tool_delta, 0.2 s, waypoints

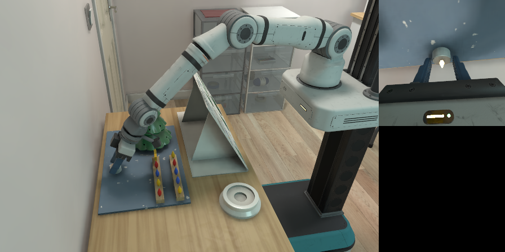R -250 662 759, -50 86 -8, 15 -1 -99, 43. Base. Camera 1494, 0 56 83, 100 0 0

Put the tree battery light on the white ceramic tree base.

R500500500500501500460 B500500499
